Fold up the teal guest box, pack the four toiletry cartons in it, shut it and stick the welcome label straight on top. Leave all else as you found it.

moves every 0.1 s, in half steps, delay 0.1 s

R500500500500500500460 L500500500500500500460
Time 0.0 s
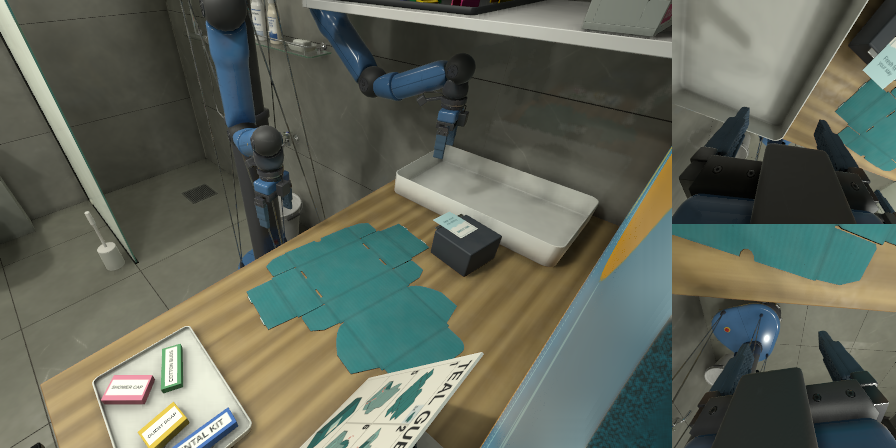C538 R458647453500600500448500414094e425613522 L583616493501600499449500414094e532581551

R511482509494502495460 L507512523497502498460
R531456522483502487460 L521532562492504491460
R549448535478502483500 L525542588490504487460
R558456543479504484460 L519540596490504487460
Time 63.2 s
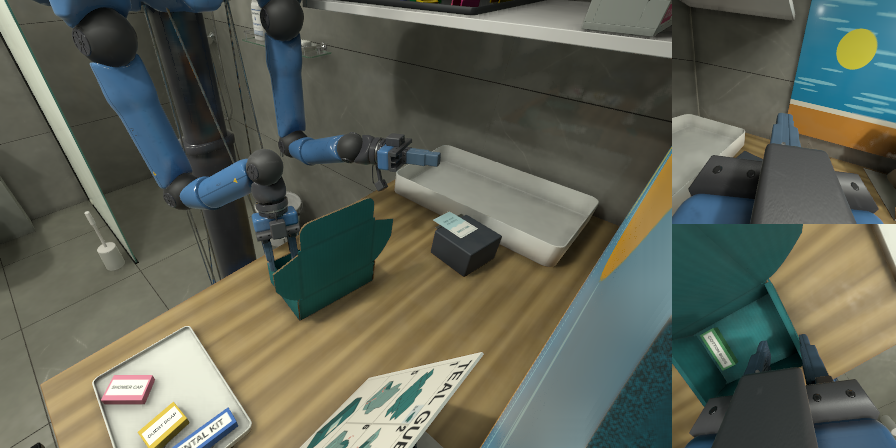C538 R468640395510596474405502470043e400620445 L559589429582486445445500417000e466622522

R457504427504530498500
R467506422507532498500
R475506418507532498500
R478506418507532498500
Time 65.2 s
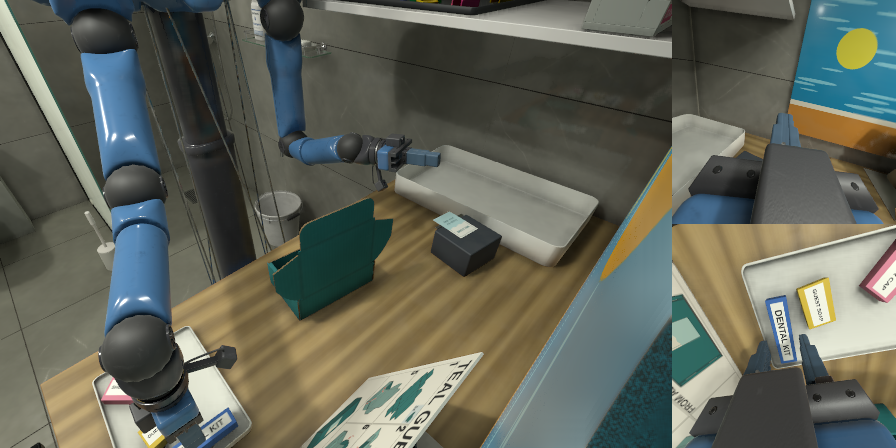C538 R441647311500600500437500577043e410581385 L559589429582486445445500417000e466622522

hold
hold
R502526501490498497497
R500550503481498492500
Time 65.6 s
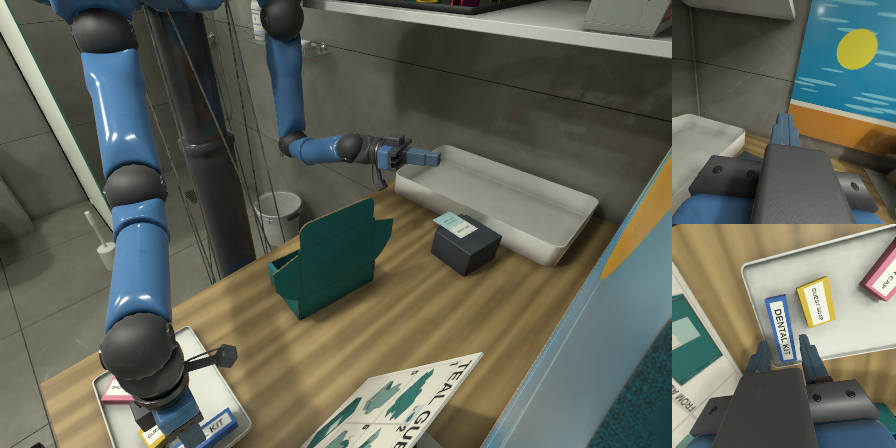C538 R441647311501600498437502577043e410584387 L559589429583486445445500417000e466622522

R499552504487500494500
R499540502
R500530500
R500522500
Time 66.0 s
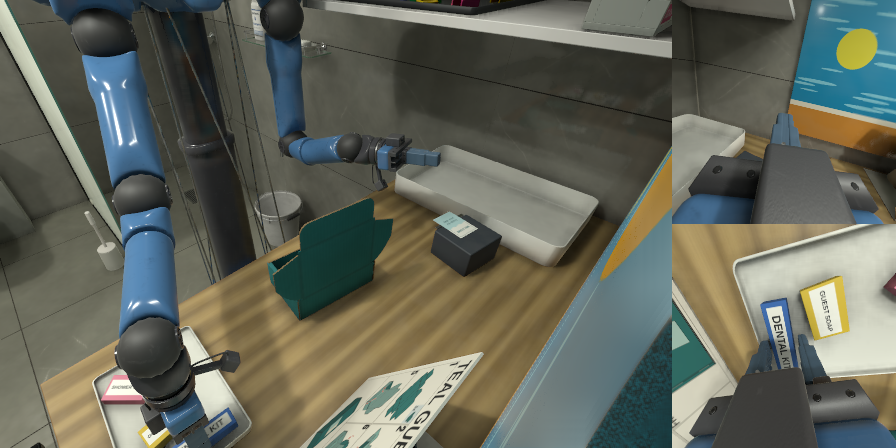C538 R441657312504600491437509577040e408589390 L559589429583486445445500417000e466622522

R500512500
hold
hold
R500498500498500499497
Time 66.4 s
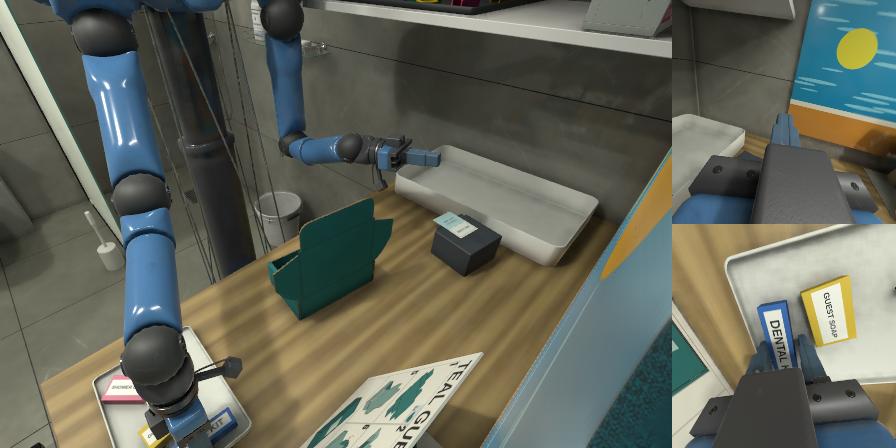C538 R441660312504600491437509577040e408588390 L559589429583486445445500417000e466622522

R502498501498500499496
hold
R500500500502500501497
hold
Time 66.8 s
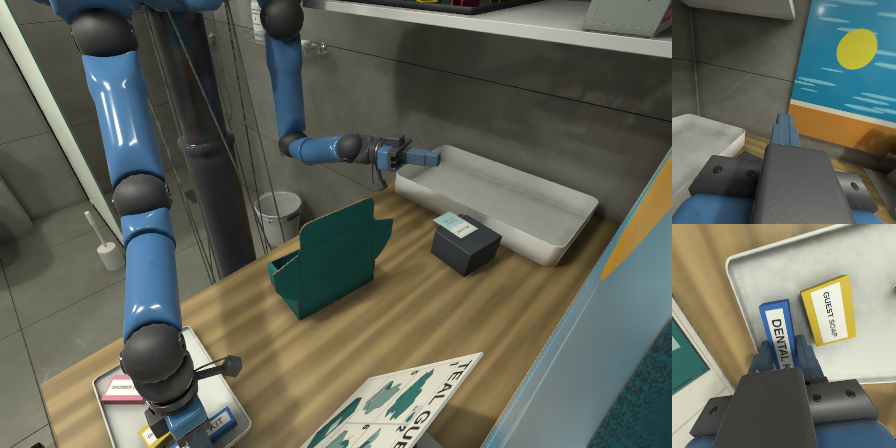C538 R441660312504599490437510577036e408589390 L559589429583486445445500417000e466622522

R499500502500500500497
hold
hold
R502496501
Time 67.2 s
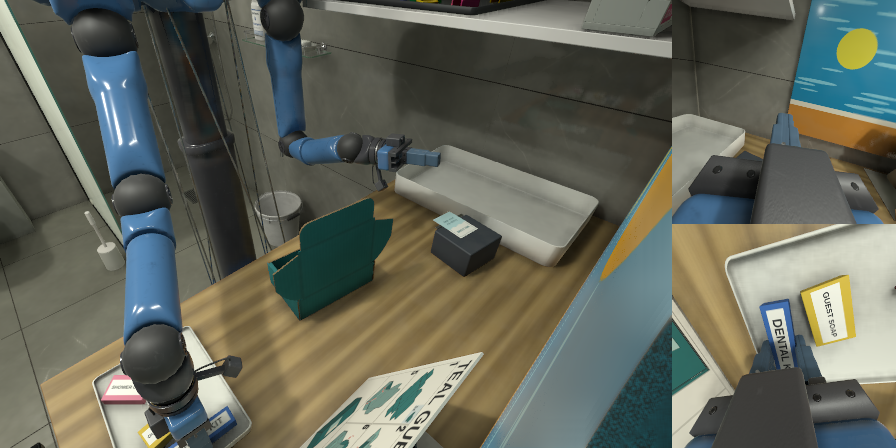C538 R441660312504599491437510577032e408589390 L559589429583486445445500417000e466622522

R505472510
R509448521498500499500
R512446539
R515458560500502497500
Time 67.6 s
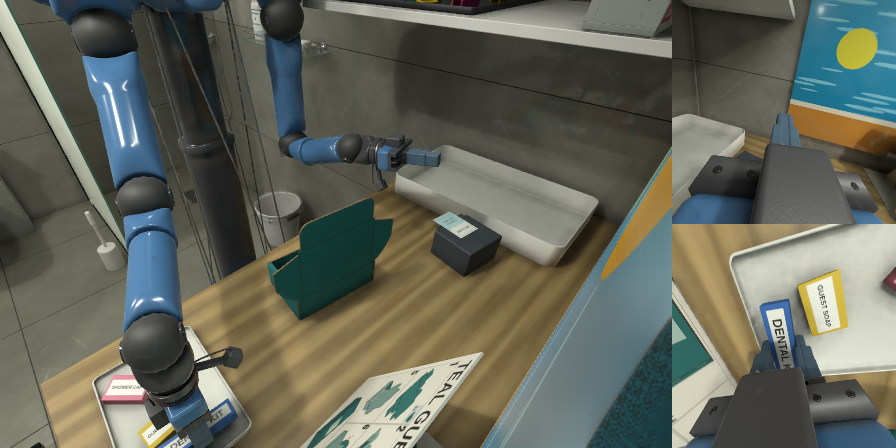C538 R442654314504599490437511577032e408592393 L559589429583486445445500417000e466622522

R519472577500502494500
R523480588500502494500
R522484595498502496500
R522488595498502496500
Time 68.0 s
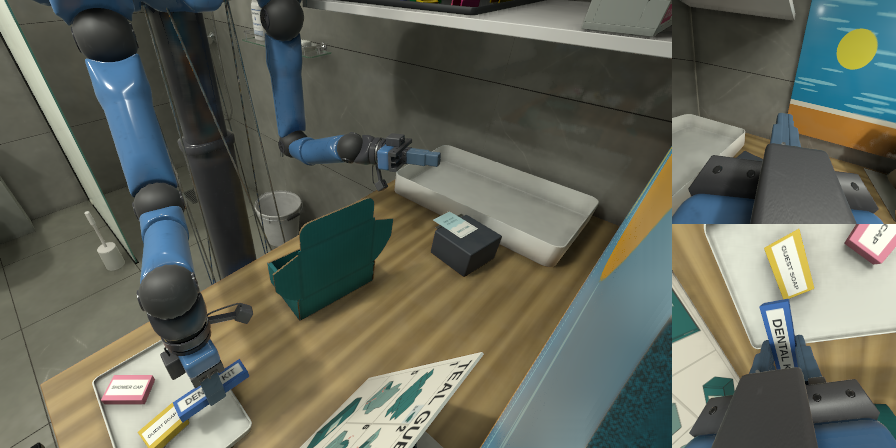C538 R447646332508599489438514577032e405606410 L559589429583486445445500417000e466622522

R523488596500502494500
R523486596500502494500
R522488595500502494500
R522488595500502494500
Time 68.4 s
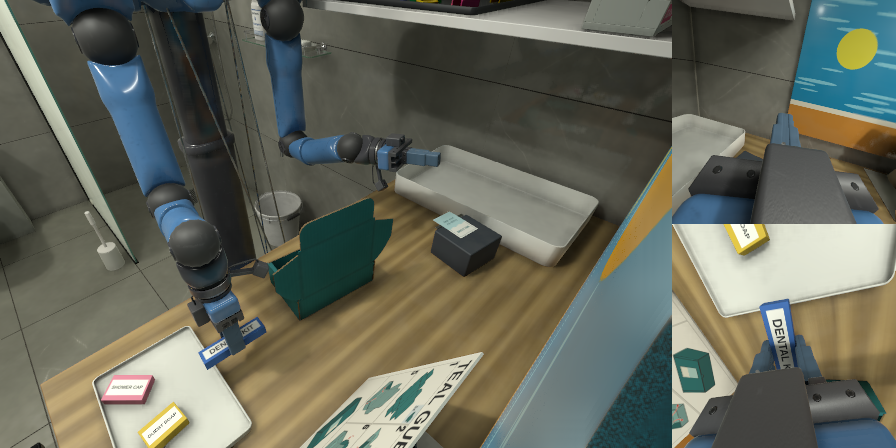C538 R451644351511598487440517578032e403613422 L559589429583486445445500417000e466622522

R523486596500504494500
R523486596500504494500
R525488595500502494500
R529490593
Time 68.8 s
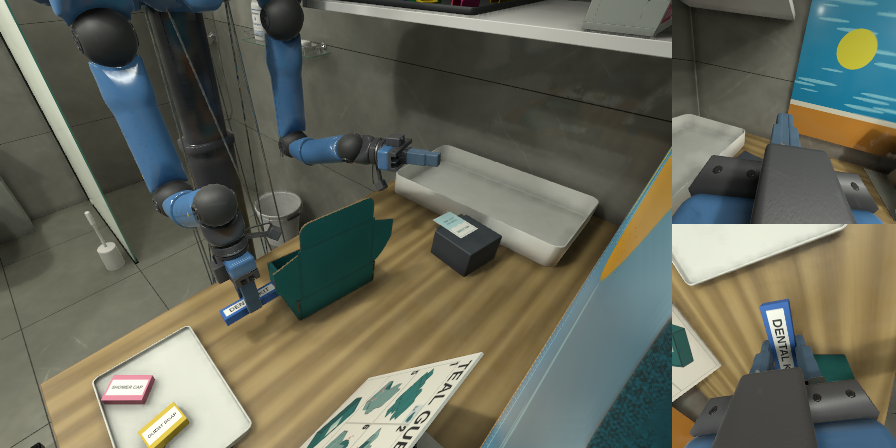C538 R456641372515598485443521579032e399618435 L559589429583486445445500417000e466622522

R538492585503502497500
R549494578504502495500
R561498570505500497500
R570502565507500498500
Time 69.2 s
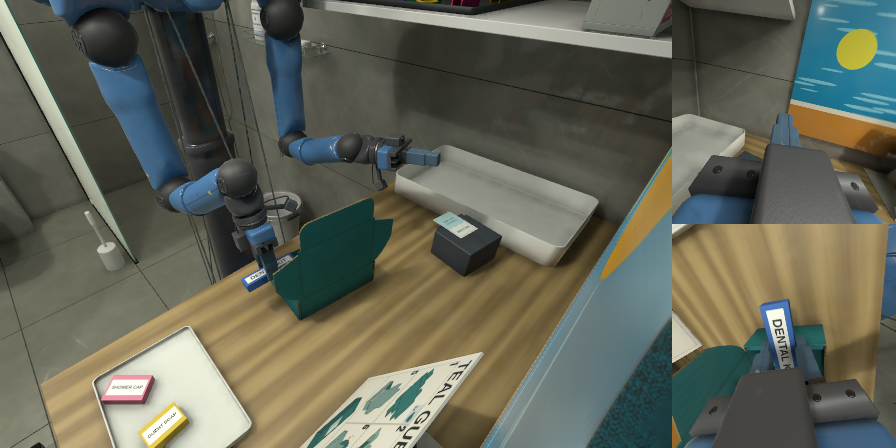C538 R466639394518597486444522580032e399619443 L559589429583486445445500417000e466622522

R576502562507500498500
R573502557506500500500
R545502533504500501500
R514500512
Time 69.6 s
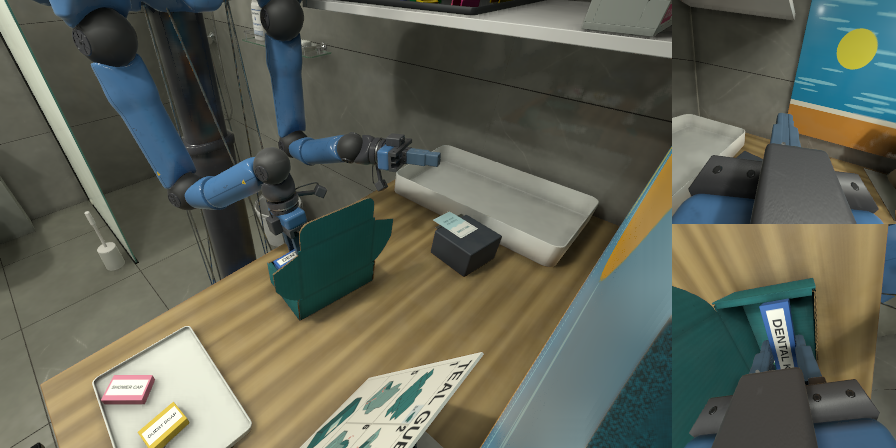C538 R481639406518598490444519581032e406618443 L559589429583486445445500417000e466622522

R500498500501500498500
hold
hold
hold
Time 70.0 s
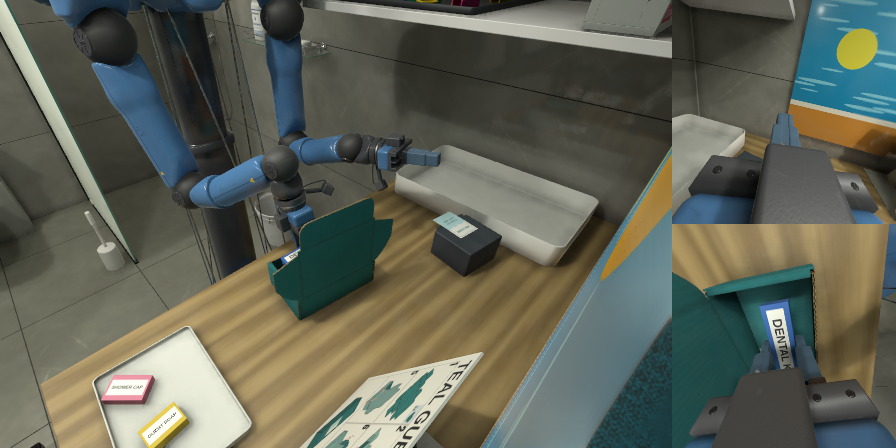C538 R483639407518598491445518581032e407617443 L559589429583486445445500417000e466622522

R498532499507500511500
R498562499510500522500
R498566499512500523500
R498558499510500519500
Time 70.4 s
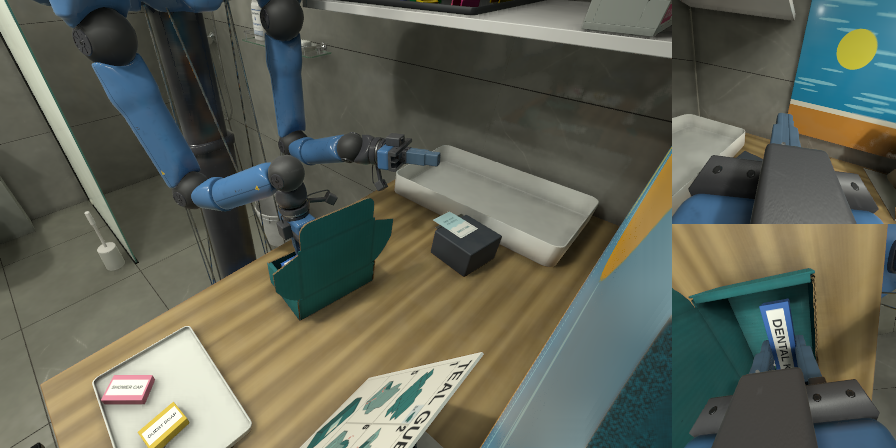C538 R482647407510599495443510582032e409617442 L559589429583486445445500417000e466622522

R498546499505500512500
R500532500
R500528503
R497524503500500500507
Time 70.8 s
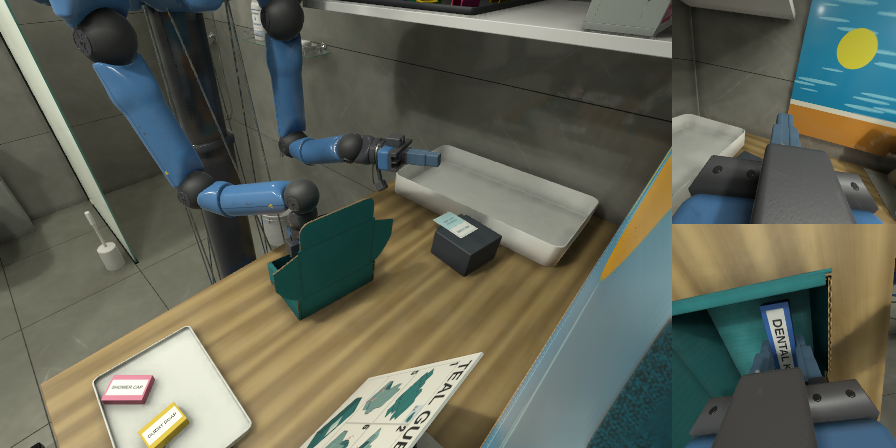C538 R482657406500600500443500582032e412615440 L559589429583486445445500417000e466622522

R500514500
hold
R500502500
R500496500
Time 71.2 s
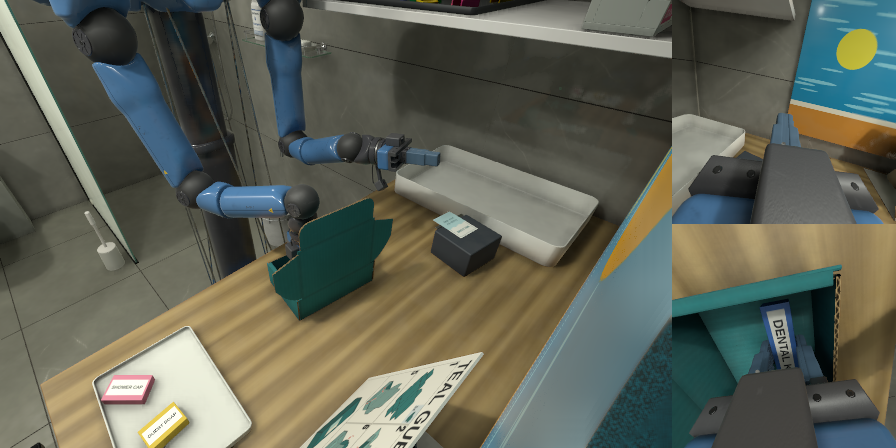C538 R482661407500600500443500582039e411616441 L559589429583486445445500417000e466622522

R500468500498500496500
R498438499493500489500
R493430496490500484500
R487434491490498481500
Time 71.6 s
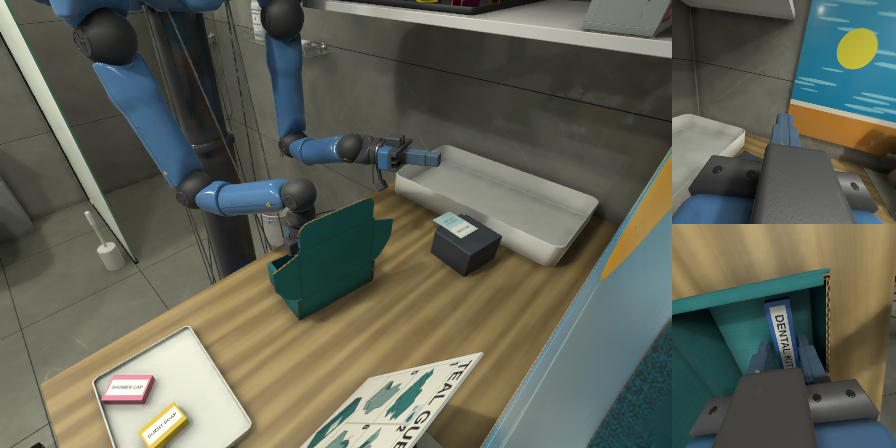C538 R482654406504600498443504582039e410616441 L559589429583486445445500417000e466622522

R473446479490498484500
R458460466490496487500
R441476455491494492500
R429488445491494498520
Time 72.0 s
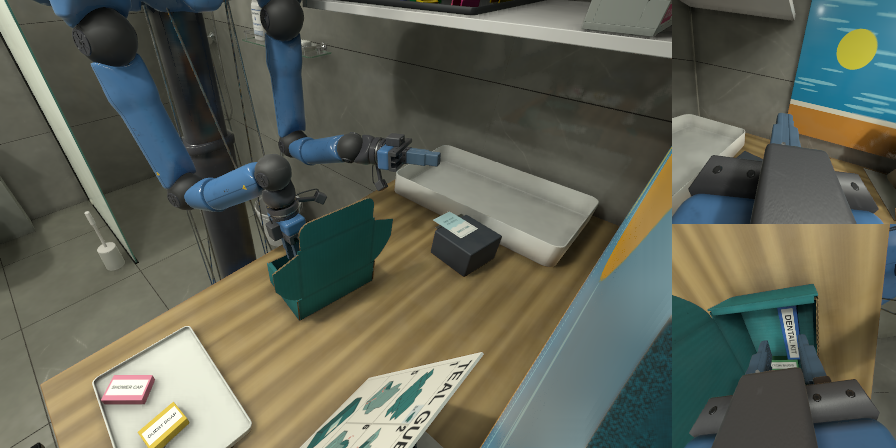C538 R476642402517598490443518580039e403619443 L559589429582486445445500417000e466622522

R430496435492494503500
R435500429494494508500
R441504424497494510500
R447506418497494510500
